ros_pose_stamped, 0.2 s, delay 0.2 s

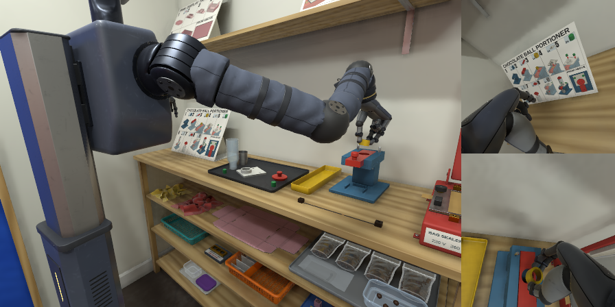R 593 -517 178, -16 13 -98, 75 -63 -21, 23, tips 15 26 124, 24 65 125, 6 65 125, -11 43 56, -22 42 51. L 470 318 249, 0 0 -100, -95 -31 -1, 72, tips 15 12 123, 15 -105 123, 6 -44 74, -10 -40 66, -21 -39 60. Base. Camera -290 -613 348, 77 58 -25, 59 -81 -4
right_pose: {position: {x: 0.5933, y: -0.5168, z: 0.1785}, orientation: {x: -0.903, y: -0.418, z: 0.045, w: 0.093}}
right_gripper: {position: 0.0234}
right_thumb: {thumb_x: 0.0153, thumb_y: 0.0261, thumb_z: 0.1242}
right_index: {index_x: 0.0238, index_y: 0.0645, index_z: 0.1255}
right_middle: {middle_x: 0.0061, middle_y: 0.0645, middle_z: 0.1251}
right_ring: {ring_x: -0.0105, ring_y: 0.0426, ring_z: 0.0560}
right_little: {little_x: -0.0219, little_y: 0.0417, little_z: 0.0512}
left_pose: {position: {x: 0.4696, y: 0.3185, z: 0.2488}, orientation: {x: -0.810, y: 0.586, z: -0.001, w: 0.003}}
left_gripper: {position: 0.0718}
left_thumb: {thumb_x: 0.0151, thumb_y: 0.0124, thumb_z: 0.1230}
left_index: {index_x: 0.0149, index_y: -0.1051, index_z: 0.1235}
left_middle: {middle_x: 0.0060, middle_y: -0.0437, middle_z: 0.0740}
left_ring: {ring_x: -0.0095, ring_y: -0.0400, ring_z: 0.0660}
left_little: {little_x: -0.0209, little_y: -0.0387, little_z: 0.0599}
base: {forward: 0.0000, left: 0.0000, turn_left: 0.000}

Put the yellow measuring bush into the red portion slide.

right_pose: {position: {x: 0.5918, y: -0.5178, z: 0.1574}, orientation: {x: -0.902, y: -0.418, z: 0.042, w: 0.096}}
right_gripper: {position: 0.0087}
right_thumb: {thumb_x: 0.0170, thumb_y: 0.0460, thumb_z: 0.1183}
right_index: {index_x: 0.0221, index_y: 0.0540, index_z: 0.1224}
right_middle: {middle_x: 0.0059, middle_y: 0.0550, middle_z: 0.1216}
right_ring: {ring_x: -0.0108, ring_y: 0.0428, ring_z: 0.0556}
right_little: {little_x: -0.0215, little_y: 0.0417, little_z: 0.0513}
left_pose: {position: {x: 0.4697, y: 0.3184, z: 0.2489}, orientation: {x: -0.810, y: 0.586, z: -0.001, w: 0.003}}
left_gripper: {position: 0.0723}
left_thumb: {thumb_x: 0.0151, thumb_y: 0.0129, thumb_z: 0.1223}
left_index: {index_x: 0.0149, index_y: -0.1052, index_z: 0.1234}
left_middle: {middle_x: 0.0060, middle_y: -0.0437, middle_z: 0.0733}
left_ring: {ring_x: -0.0096, ring_y: -0.0400, ring_z: 0.0658}
left_little: {little_x: -0.0207, little_y: -0.0387, little_z: 0.0599}
